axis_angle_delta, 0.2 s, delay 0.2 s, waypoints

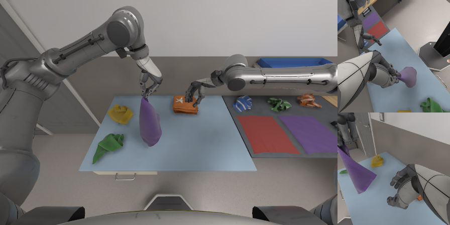R 555 -116 1105, -34 32 -88, 86 49 -15, 34, tips 14 26 134, 25 76 135, 6 76 135, -11 76 131. L 514 98 1193, -3 42 -91, -2 91 42, 0, tips 18 -46 134, 27 -56 136, 6 -50 134, -12 -51 131. Base. Head 0 48. Camera 135 -1 1497, 67 0 -75, 0 -100 0

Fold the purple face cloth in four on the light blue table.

right position: 2.0 0.5 -2.7; rotation: 0.64 0.00 0.76 7.9; gripper: 3.4; thumb: -0.1 -0.2 0.0; index: 0.0 0.0 0.0; middle: 0.0 -0.1 0.0; ring: 0.0 0.0 0.0
left position: 0.8 0.4 0.0; rotation: 0.05 -0.04 -1.00 21.2; thumb: 0.6 -4.0 -2.3; index: -0.9 2.7 -1.3; middle: -0.1 1.1 -0.7; ring: 0.0 -0.1 0.0
base: 0.0 0.1 0.0
